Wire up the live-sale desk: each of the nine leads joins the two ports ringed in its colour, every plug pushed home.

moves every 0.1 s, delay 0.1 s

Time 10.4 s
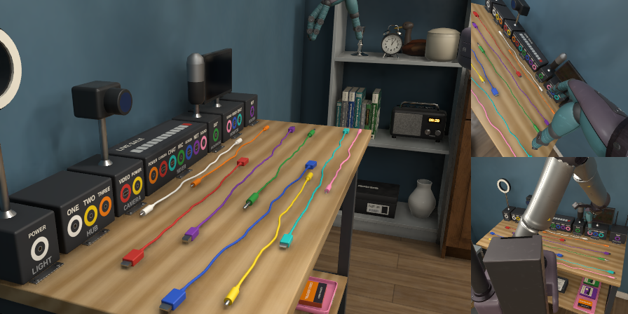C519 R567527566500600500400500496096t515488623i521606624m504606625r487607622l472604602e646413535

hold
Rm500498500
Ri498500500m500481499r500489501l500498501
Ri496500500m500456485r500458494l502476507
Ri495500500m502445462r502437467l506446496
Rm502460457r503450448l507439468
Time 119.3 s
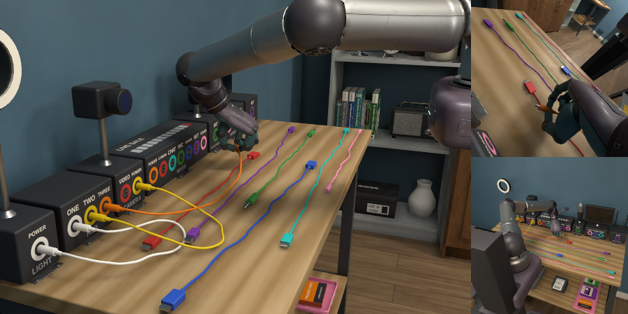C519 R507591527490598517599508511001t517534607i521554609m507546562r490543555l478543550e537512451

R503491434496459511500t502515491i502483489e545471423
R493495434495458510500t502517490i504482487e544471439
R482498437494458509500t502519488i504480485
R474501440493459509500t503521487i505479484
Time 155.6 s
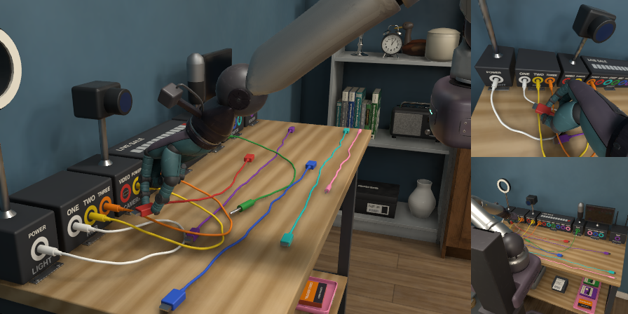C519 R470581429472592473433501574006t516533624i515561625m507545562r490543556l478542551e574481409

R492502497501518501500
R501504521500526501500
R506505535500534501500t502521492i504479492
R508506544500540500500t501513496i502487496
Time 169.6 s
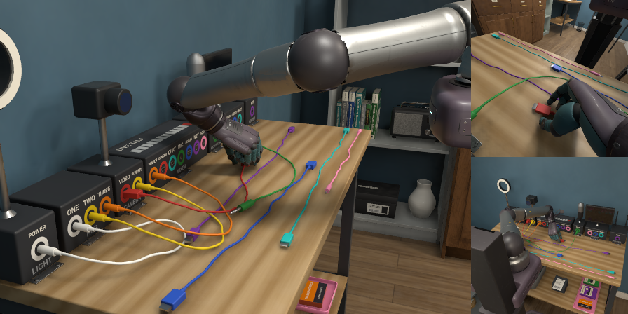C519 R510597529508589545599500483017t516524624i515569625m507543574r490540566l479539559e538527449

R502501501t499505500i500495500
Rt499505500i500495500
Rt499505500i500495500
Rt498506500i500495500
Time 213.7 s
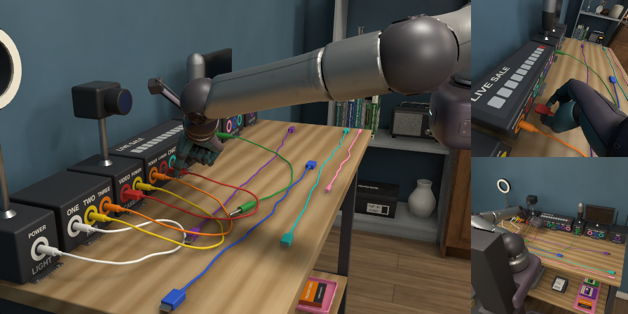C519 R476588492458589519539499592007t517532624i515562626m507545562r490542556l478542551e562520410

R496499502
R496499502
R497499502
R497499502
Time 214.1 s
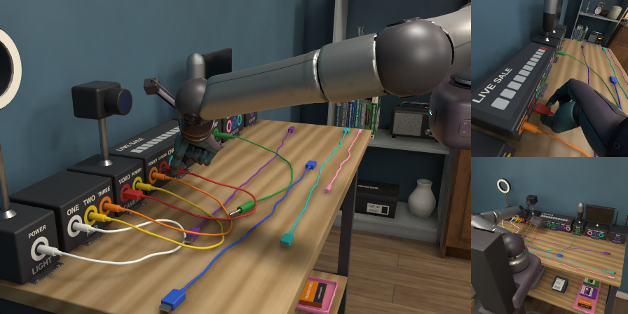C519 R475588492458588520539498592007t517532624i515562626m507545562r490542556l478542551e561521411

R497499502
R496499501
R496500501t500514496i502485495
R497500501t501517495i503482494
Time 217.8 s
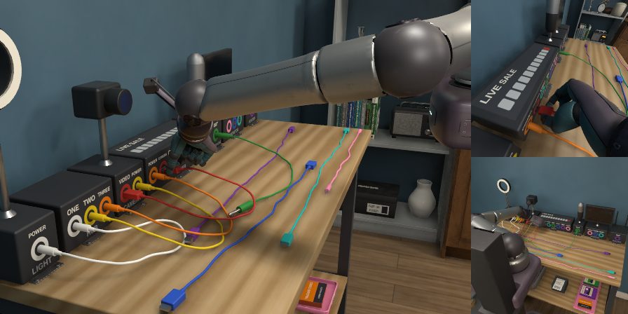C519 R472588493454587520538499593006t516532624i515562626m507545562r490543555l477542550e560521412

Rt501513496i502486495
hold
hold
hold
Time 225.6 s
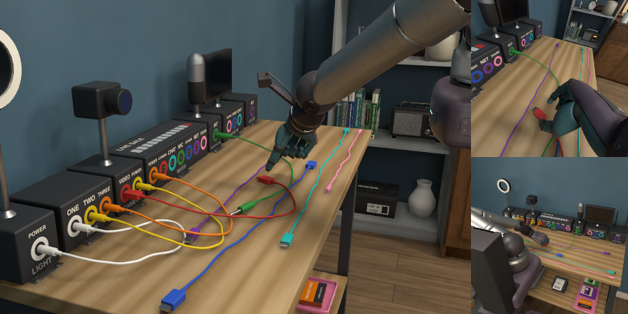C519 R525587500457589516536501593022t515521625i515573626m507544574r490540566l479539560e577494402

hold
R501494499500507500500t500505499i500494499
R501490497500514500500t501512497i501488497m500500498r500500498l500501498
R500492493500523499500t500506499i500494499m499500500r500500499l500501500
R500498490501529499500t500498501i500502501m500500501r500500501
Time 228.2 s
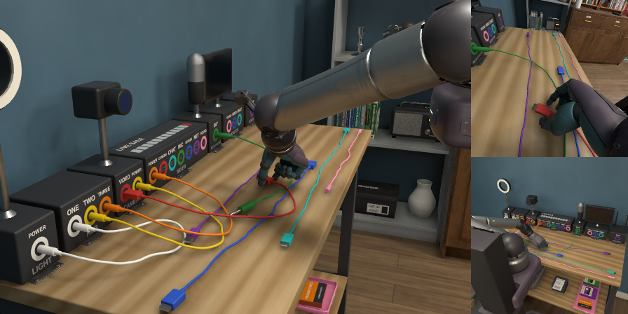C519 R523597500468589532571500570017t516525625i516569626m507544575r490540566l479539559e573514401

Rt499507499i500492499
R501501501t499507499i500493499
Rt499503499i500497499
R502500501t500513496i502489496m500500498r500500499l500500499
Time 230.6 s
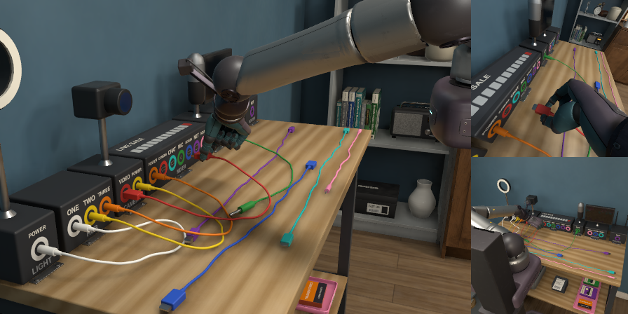C519 R490580492458589517537500593007t516531624i516560625m507545563r490543556l478542551e568506406

R474515503t503527489i505474488
R484508503
Rt502520493i504481493m500500499
Rt501512497i502488496
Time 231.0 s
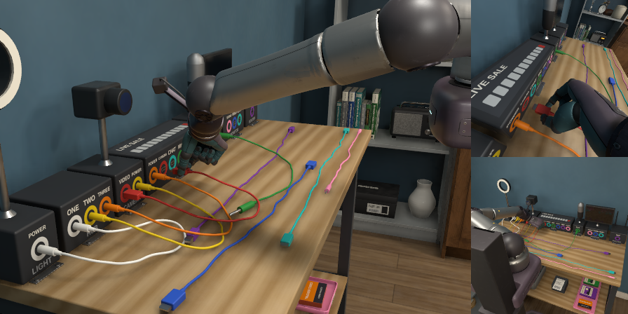C519 R478588492459590516536500593006t516532624i516560625m507545563r490543556l478542551e561513411

hold
hold
Rt502513496
hold
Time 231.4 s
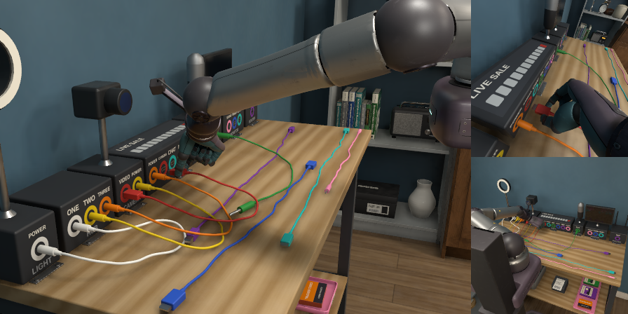C519 R477589492458589516536500593007t516531625i516560626m507545562r490543556l478542551e561513411

R501499501500500502500
R500498501502502504500
R499498502504503506500
R498499502504503505500
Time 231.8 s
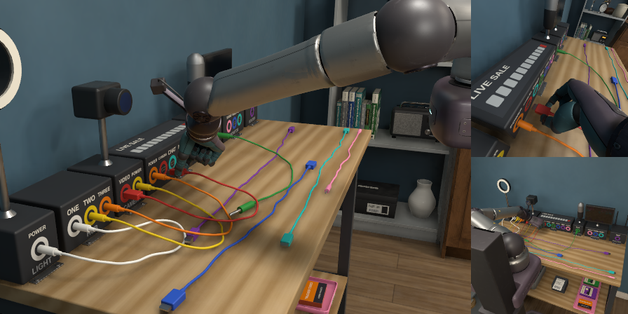C519 R477589492457589517536500593007t516531624i516561626m507545562r490543556l478542551e561513411

R498499502502502504500
R497499502
R497499502
R497499502
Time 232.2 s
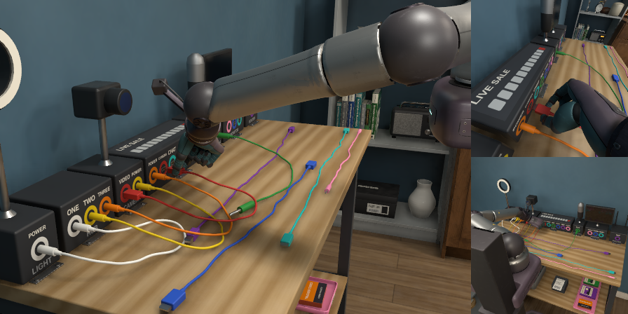C519 R476588492453586521539499592007t516531624i516561626m507545562r490543556l478542551e562517410

R497499502
R497499502
R496499501
R496499501
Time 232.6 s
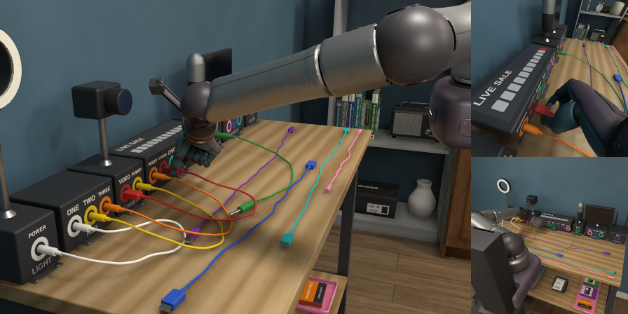C519 R474588493453586521539499592007t516531624i516561626m507545562r490543556l478542551e561517411

R495499501t502515496i502486495
Rt502517495i503483494
Rt503520493i503480492
R498499500t504522492i504477491
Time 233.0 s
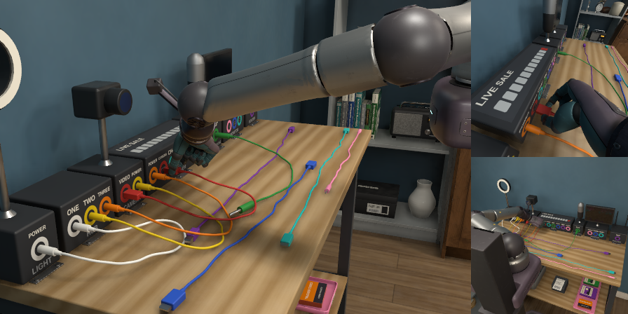C519 R473588493453586521539499592007t515531624i515561626m507545562r490543556l478542551e560518412

Rt505525491i505475489
Rt505526490i505473488
Rt505527489i505472487
R497499501501499500500t506532485i507467483
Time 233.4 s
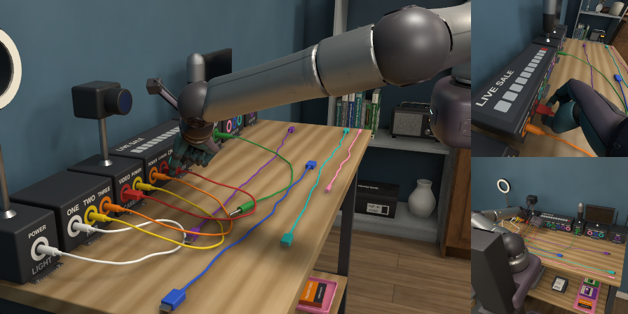C519 R473588493453586521540499592006t515532624i515561625m507545562r490543556l478542551e560518412

R495499501502499500500t506533485
R493500502503499499500i506466482
R492500502i507466483
R491500502503500499500t507532485
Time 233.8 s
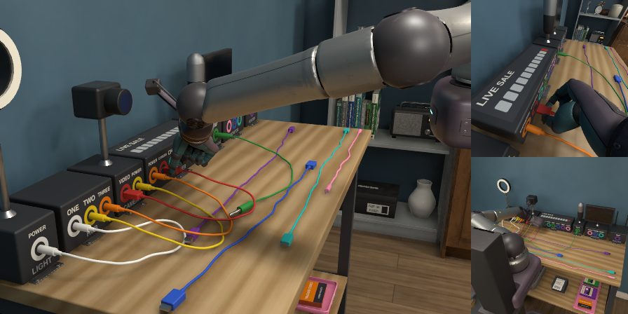C519 R473588493454586522539497592005t514533624i515561625m507545562r490543556l478542551e560519412

R490500502503500500500
R488500502t506532485
R487500502502499501500
R488500502499498502500
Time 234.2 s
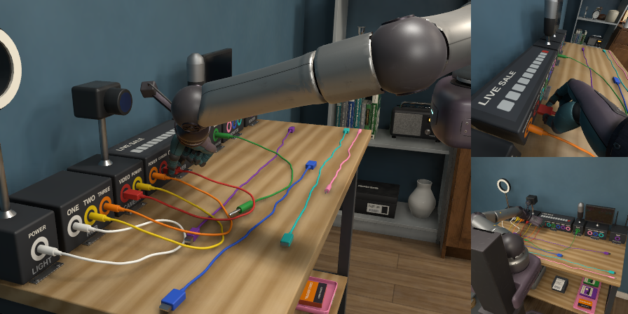C519 R472588493456586526540494591005t512534623i515562626m507545562r490543556l478542551e559521413

R489500502494498503500e495494505
R493500502
R496500501
R497500500
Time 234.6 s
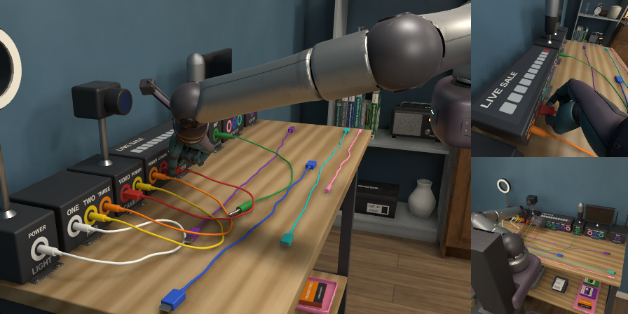C519 R471588494454586522540498591003t507536622i515563626m507545562r490543556l478542551e558519414

R497500500500499501500
hold
hold
R499500499t510527488i507467484
R502500499t505513496i503484495
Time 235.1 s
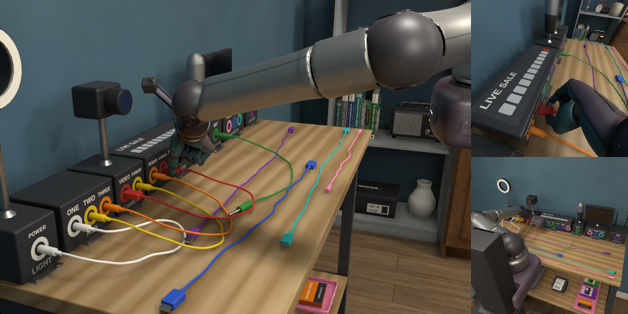C519 R471588494454586522540499592003t507536622i515563626m507545562r490543556l478542551e558519414

R502500499t500499500i500501500
R503500499t500498500i500502500
R507500500499498499500t499496500i499504500
R512501500498498497500t503492501i500505499m500500502r500499502l500499501
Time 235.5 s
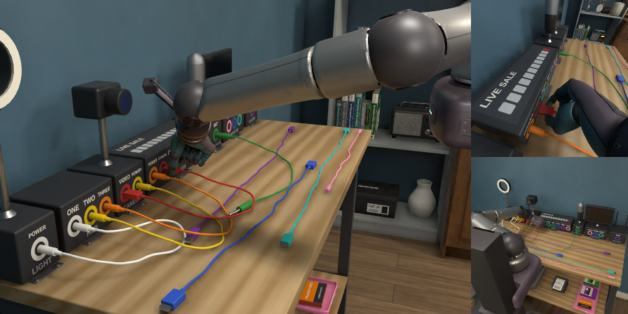C519 R472588494453586521539499592007t507534622i515566626m507545562r490543556l478542551e559519413

R515502500497497496500t506492502i500503499m500499506r500498506l501498505
R516502500497497496500t506495501i500501499m499500507r500499504l500499504
R511501500t504498501i500499500m499500506r500497504l501498504
R507500500499499498500m500500502r500498504l500499504
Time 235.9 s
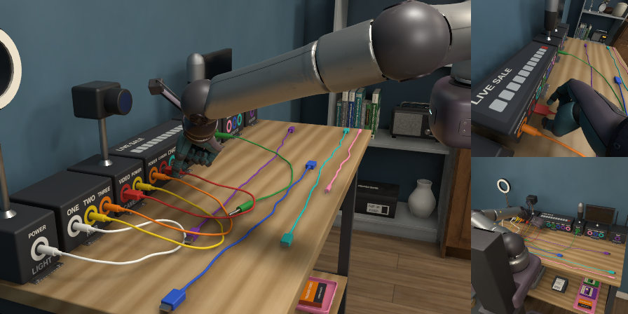C519 R475589494456588518537500593016t512526624i515569625m507544567r490541560l478540555e560515412

Rt501500500m500500502l501499504
Rt501500500m500500502
Ri500499500r500500502
Rm500500502r500501501
Rm500500502r500501501
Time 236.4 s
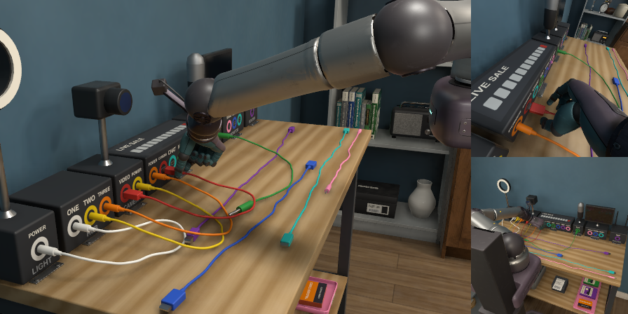C519 R477589493457589516536500593016t514526624i515569626m506544571r490539565l479539559e560514412

Rt500504500i500494500m500500503
R502501500
R503502500499501500500t500504500i500493499
Rt501504500i501493500
hold
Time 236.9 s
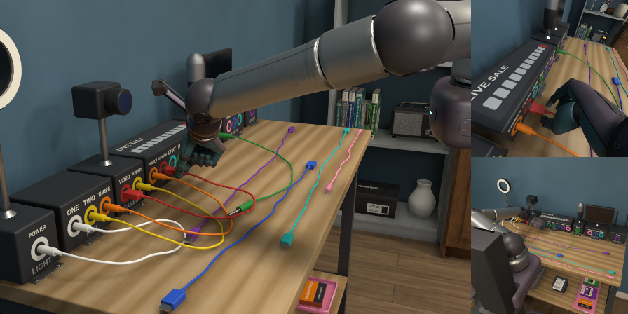C519 R477590493457589516536500593009t515529624i515563626m506544574r490540566l479539559e560514411

Rt500504500i500495500
R500499501t500504500i501494500
Rt500504500i501494500
Rt501503499i501495498
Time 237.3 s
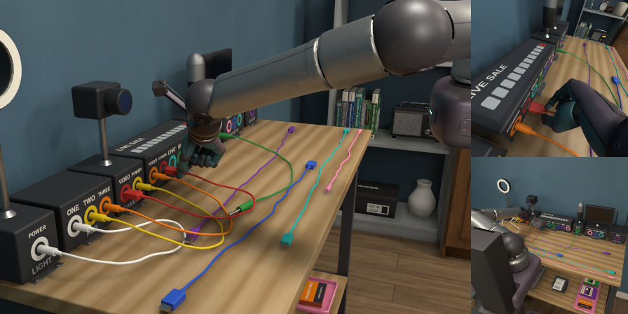C519 R478590493458589516537501593003t515533624i516557626m506544574r490540566l479539559e560514412

R499497499t502513496i503486494m500500497r500500498l500501499
R497496498t503522492i504478489r500500497l500500497
R496495497t504528488i505472485m500500497r500500497l501500497
R496495497m500500497r500500497l501501497
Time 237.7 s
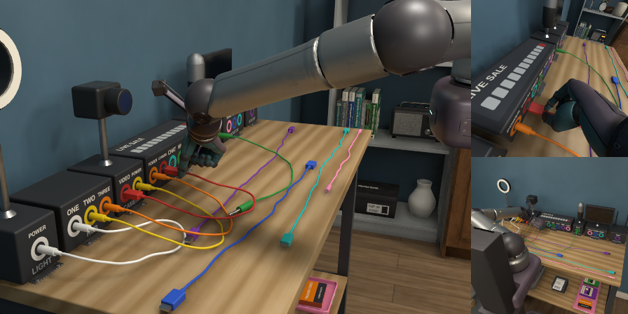C519 R478590493458589516537501593000t515536624i517553625m506544572r490540564l479539558e560514412

R496497498m500500497r500500497l501501498
R496498499t504526488i506471485m500500497r500500497l500500498
R494499500501499501500m500500497r500500497l500500498
R492499501502499500500i506470484m500500497l500500498
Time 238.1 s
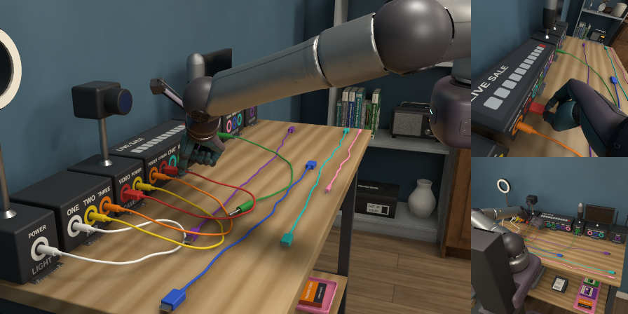C519 R477589493458589516537500593000t514539623i516554626m506544569r490540560l479540555e560514412

R489499501503499500500
R487498501503499500500t505526488m500500497r500501498l500501498
R485498500503498500500
R483498500
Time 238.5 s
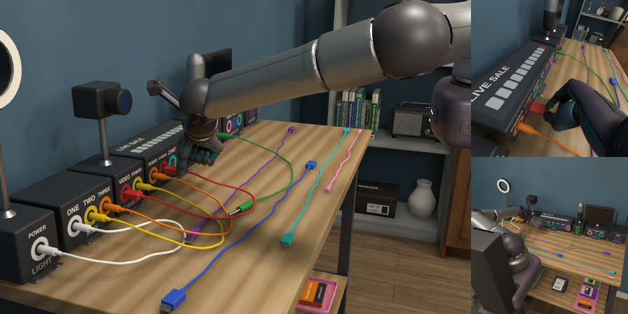C519 R476589493460589519538497593000t513539623i516554626m506544565r490540558l479540552e560516412

R483500501502498500500i506469484m500501498r499501499l500501499
R482499501
R482500502501498502500
R482500502499498503500r500502499
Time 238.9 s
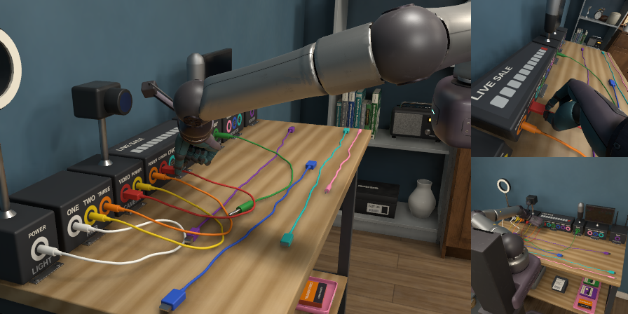C519 R475589493461590521538494592000t513540623i516555626m506545563r490542556l478541551e559518413

R482499503494498505500
R482499503490497506500
R483498504493497506500
R484499504498497504500
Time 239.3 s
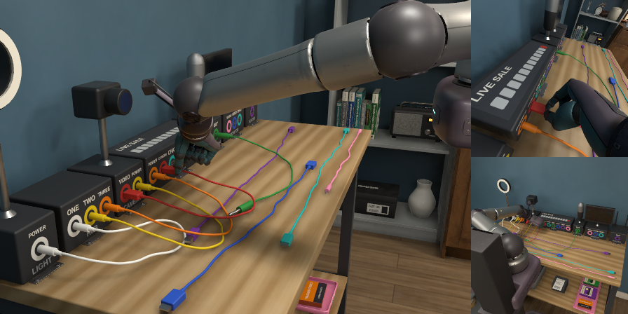C519 R475589492460590517539500592000t513541623i516556626m506545563r490543556l478542551e558515414

R490500503502497502500
R497501503503497502500
R498501503
hold
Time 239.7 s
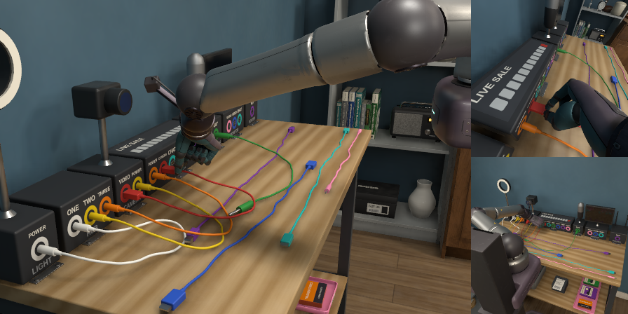C519 R475589493459590516538501592000t514541623i516555626m506545562r490543556l478542551e558514414

R496501503501498501500
hold
hold
R497501502
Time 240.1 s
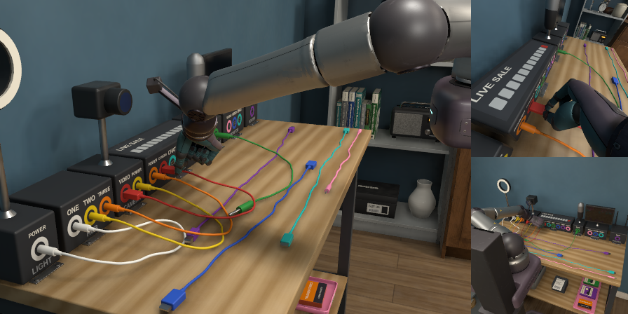C519 R475589493458589516537500593000t514540623i516554626m506545562r490543556l478542551e559514413

R500499501500500501500t503516493i504478490m500500502r500499502l500499501
R505494500500503501500t502500499i501498497m500499506r500498506l501499503
R512487502500506500500t500488501i499512499m500497508r500497507l501498507
R524481511499511499500t500486501i499515499m500499508r500498507l500499505
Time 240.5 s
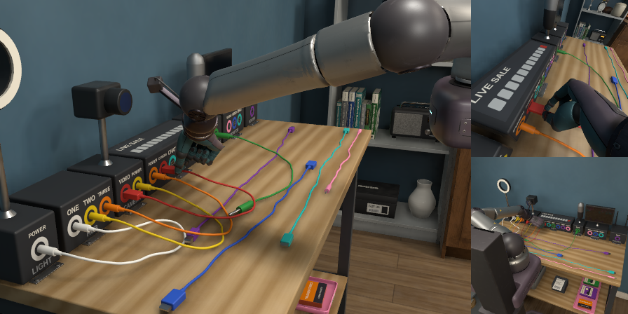C519 R476588493458589517539500592000t516538623i517554625m507544566r490541559l479540553e559514412

R536480524499516498500i498514501e501489500
R541485541499521498500t500495501i499505501m500500502l500500502e492492509
R542492555499524498500m500500502r500500502e482497519
R541496564498526498500e474501528
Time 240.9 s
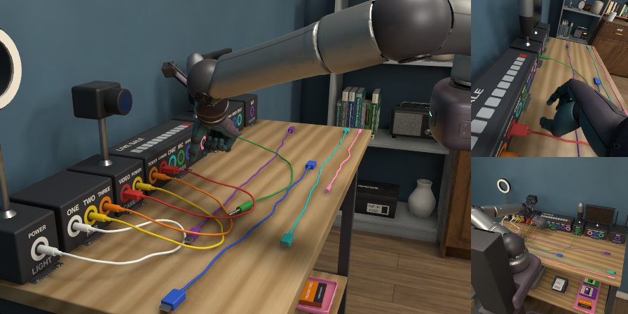C519 R487582502463590524555500583016t515525624i515568625m507543573r490540565l478539558e560510412

R541499568498526498500l501500501
R541500569497526498500
R541500570498526498500l500500501
R540499570497526498500
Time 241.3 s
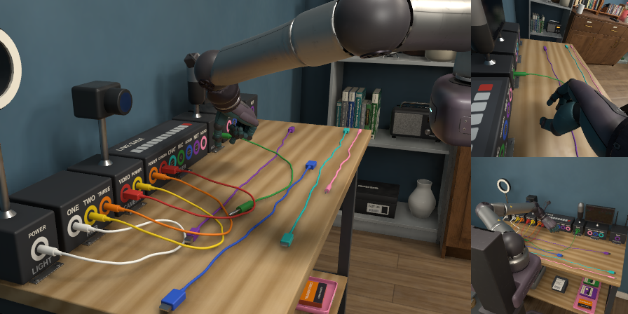C519 R501582524474591531577501563016t515525625i515568626m507543574r490540566l479539559e551510423

R540499570497526498500e470505557
R540499570497526498500
R540500570498526499500
R540499570498526499500
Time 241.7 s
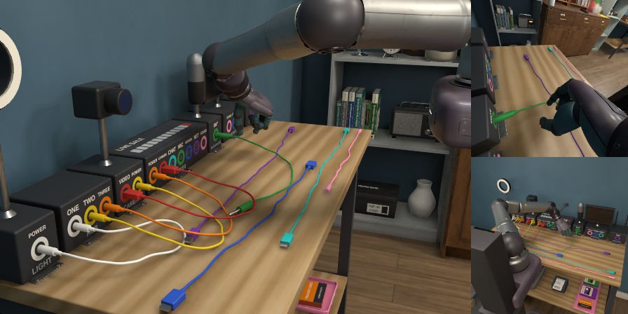C519 R514582548486593534593501537015t515525625i515568626m507543574r490540566l478539559e540511441

R540500570497526499500
R541500570497526500500
R541501571497526500500
R540501570497526500500e503512590
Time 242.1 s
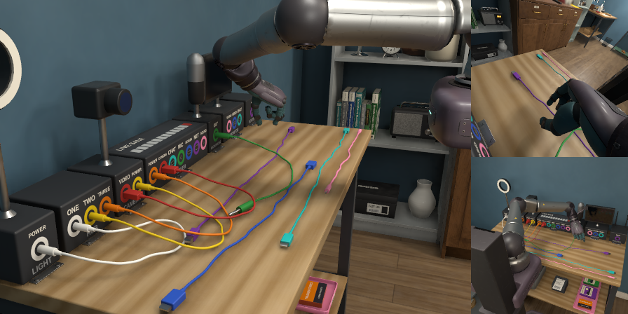C519 R528582571497594534600500507015t515525625i515568626m507543574r490540566l478539559e534512467

R539503568497525500500
R534505559498522501500
R529508548498518501500
R520511532499514501500
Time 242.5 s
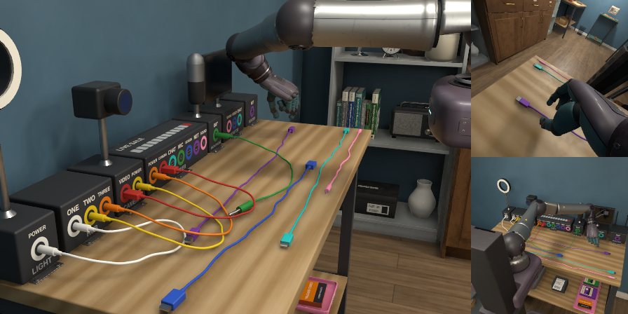C519 R540584593506595530598500479015t515525625i515568626m507543574r490540566l478539559e537515496

R513513520499510501500
R506510510
R503505504
hold
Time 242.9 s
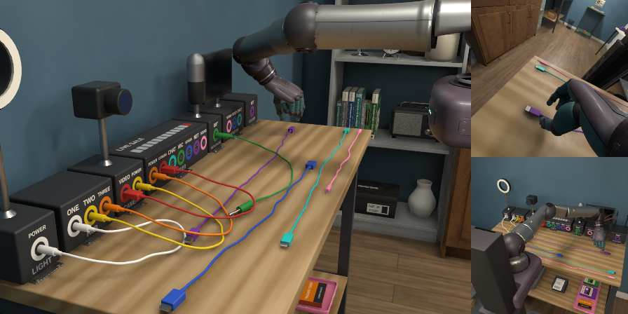C519 R544588600509596528595501468015t515525625i515568626m507543574r490540566l478539559e542518511

hold
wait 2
R502504502500501500500t500501500i500499500
R502510506500502499500
R503515508
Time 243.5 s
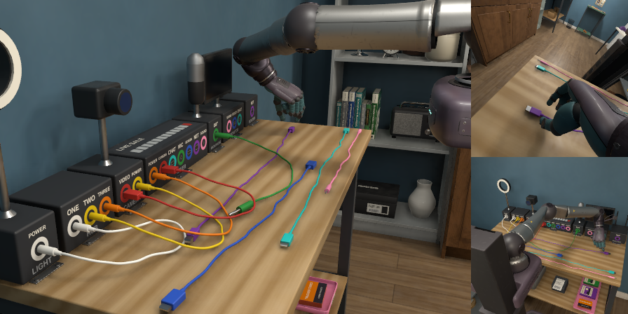C519 R544588600509596528595501468015t515526625i515568626m507543574r490540566l478539559e542519511

R503517508500502499500
R503516505
R502515503
R501511501
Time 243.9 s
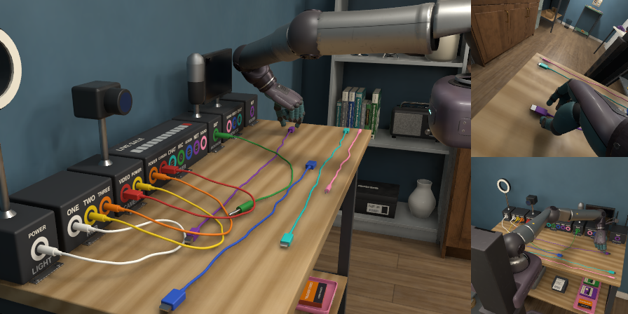C519 R545594603511596528594499466014t515526625i515567626m507543574r490540566l478539559e545523516

R501508500
R501505499
hold
hold
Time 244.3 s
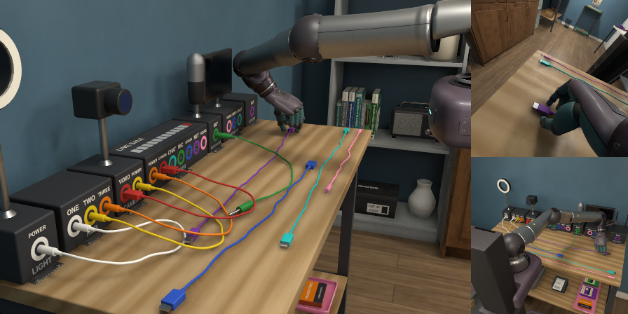C519 R545597603511595528594500466014t515527625i515567626m507543574r490540566l478539559e546524518

Rt499505500i500494500
hold
Rt499506500i500493500
Rt499507500i501493500
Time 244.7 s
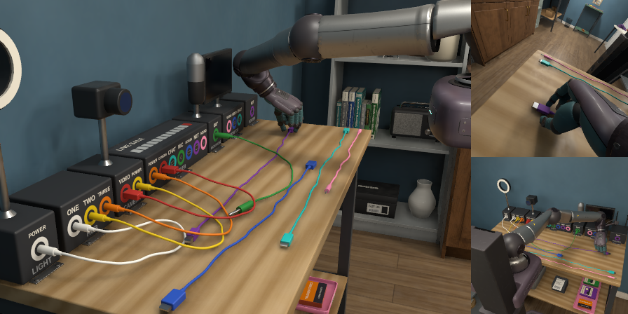C519 R545597603510595528594500466010t516528625i515562626m507543574r490540566l478539559e546524518

Rt499507499i501493499
Rt499509499i501493500
Rt499506498i500497499
Rt500516495i502488495m500500499r500501498l501500499
